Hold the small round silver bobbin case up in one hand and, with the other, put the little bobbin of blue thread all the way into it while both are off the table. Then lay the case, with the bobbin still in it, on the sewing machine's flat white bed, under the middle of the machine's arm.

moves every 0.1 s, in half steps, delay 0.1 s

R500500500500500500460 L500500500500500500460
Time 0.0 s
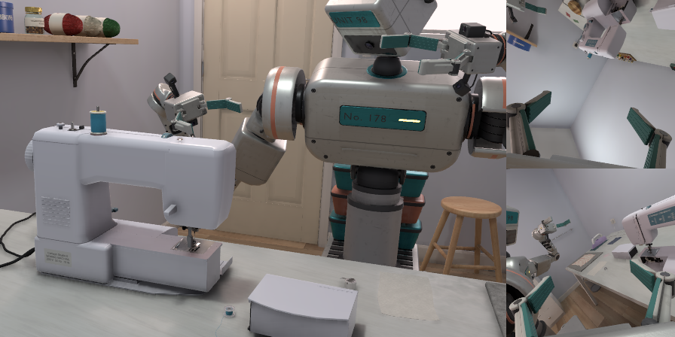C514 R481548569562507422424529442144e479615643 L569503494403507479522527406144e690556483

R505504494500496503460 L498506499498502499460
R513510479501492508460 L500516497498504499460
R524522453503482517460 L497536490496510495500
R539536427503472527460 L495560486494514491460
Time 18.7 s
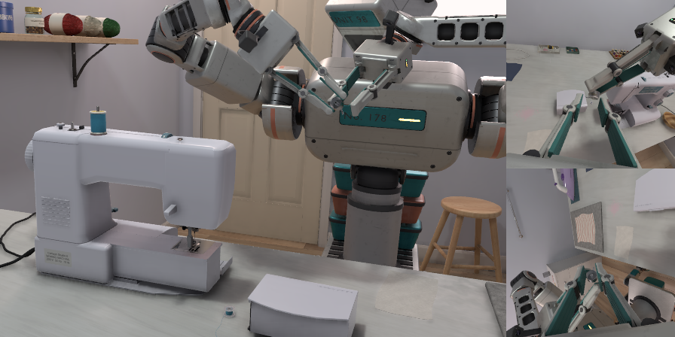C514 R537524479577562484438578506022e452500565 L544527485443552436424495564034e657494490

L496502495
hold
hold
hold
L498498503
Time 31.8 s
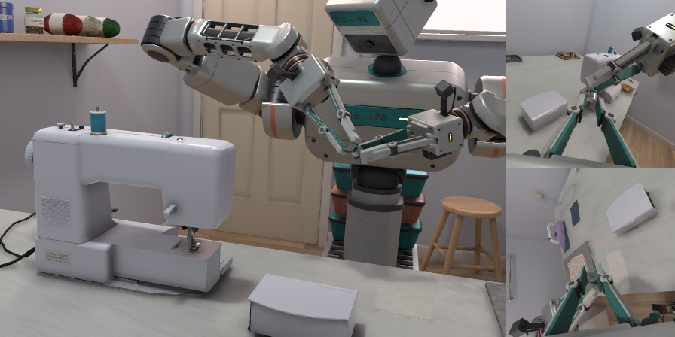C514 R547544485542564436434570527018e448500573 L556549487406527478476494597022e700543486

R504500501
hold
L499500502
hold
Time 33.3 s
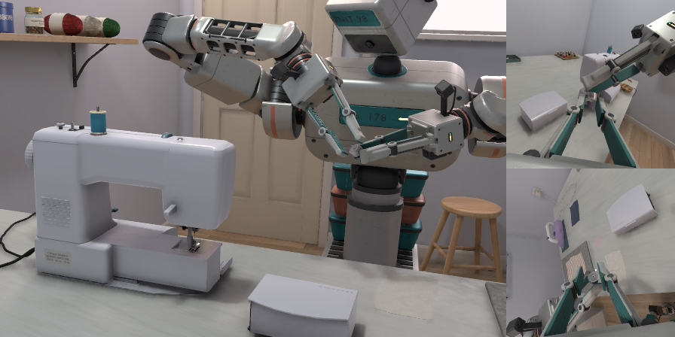C514 R548544485541565436433569527031e449499572 L556549487406527479477494597022e700543486

R503502502
R506504505
R508506506
R508504506
hold
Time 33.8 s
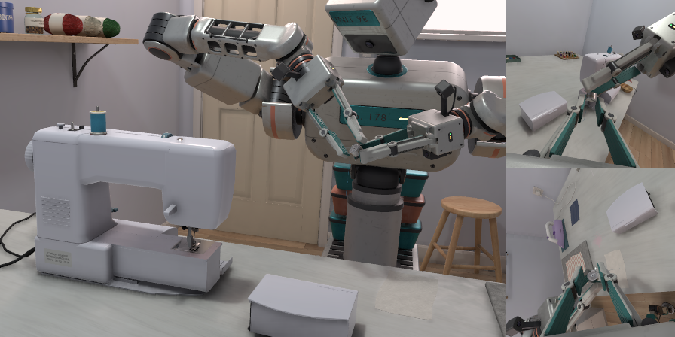C514 R549544486541565436433569527031e449499572 L556549487406527479477494597022e700543486

hold
R500500500
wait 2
R500502500500500500469
R497502500
hold
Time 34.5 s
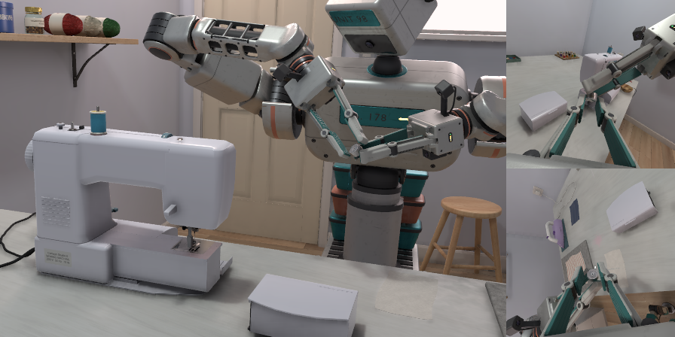C514 R549545486541565436433569527030e449499572 L556549487406527479477494597022e700543486

hold
hold
hold
hold
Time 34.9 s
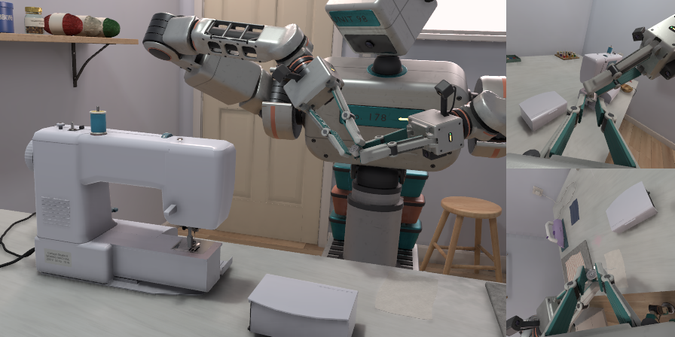C514 R549545486541565436433569527022e449499572 L556549487406527479477494597022e700543486

hold
hold
hold
hold
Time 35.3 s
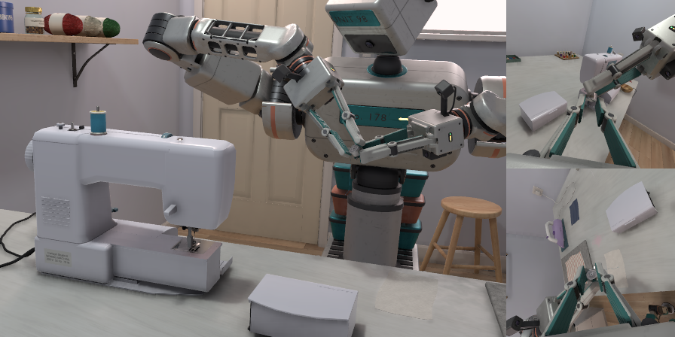C514 R549545486541565436433569527022e449499572 L556549487406527479477494597022e700543486

hold
hold
hold
hold
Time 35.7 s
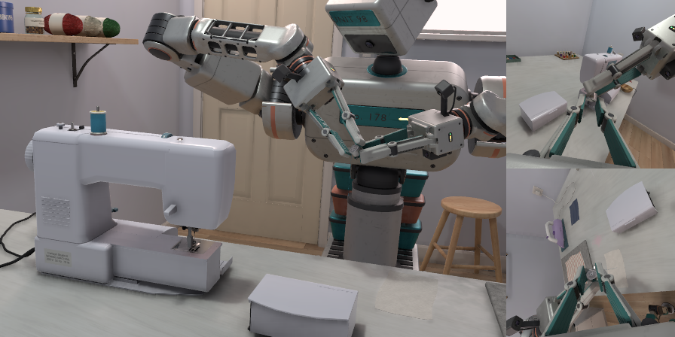C514 R549545486541565436433569527022e449499572 L556549487406527479477494597022e700543486

hold
hold
hold
hold
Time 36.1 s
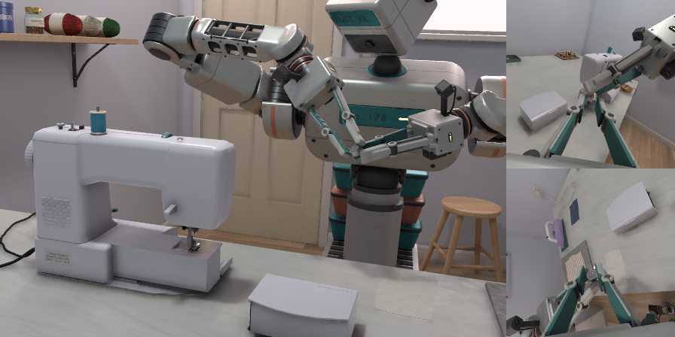C514 R549545486541565436433569527022e449499572 L556549487406527479477494597022e700543486

hold
hold
hold
hold
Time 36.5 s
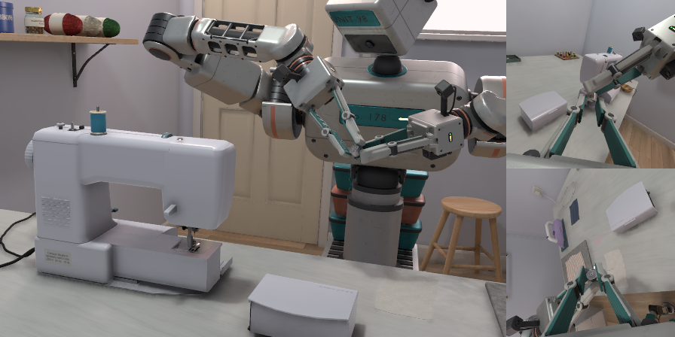C514 R549545486541565436433569527022e449499572 L556549487406527479477494597022e700543486

hold
hold
hold
hold
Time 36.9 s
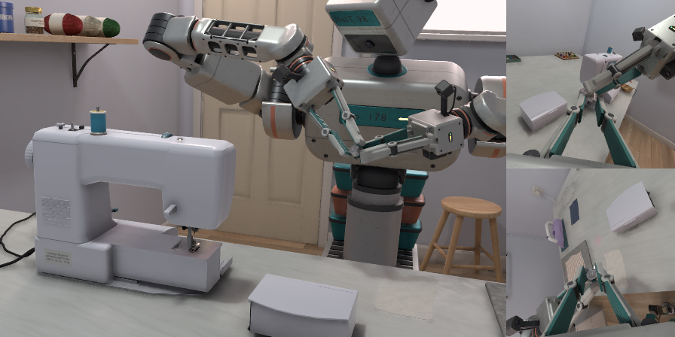C514 R549545486541565436433569527022e449499572 L556549487406527479477494597022e700543486

hold
hold
hold
hold
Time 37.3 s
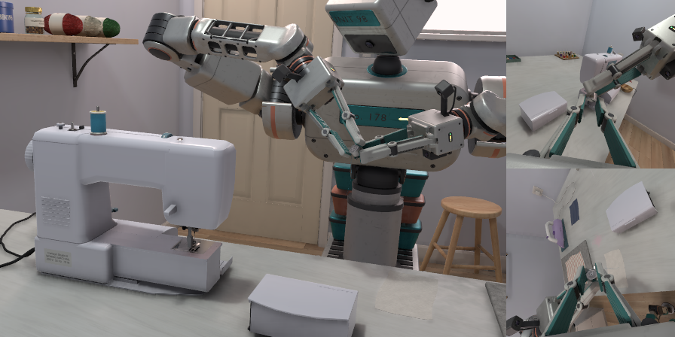C514 R549545486541565436433569527022e449499572 L556549487406527479477494597022e700543486

hold
hold
hold
hold
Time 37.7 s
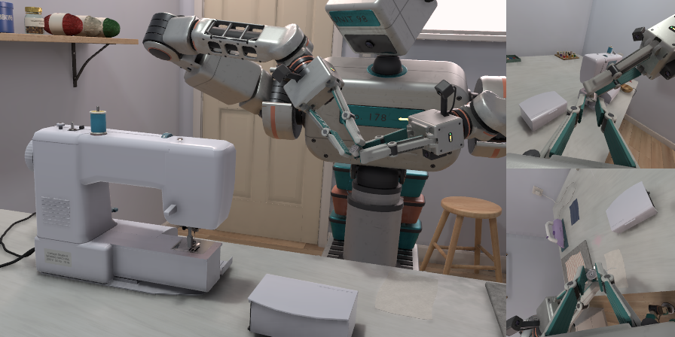C514 R549545486541565436433569527022e449499572 L556549487406527479477494597022e700543486

hold
hold
hold
hold
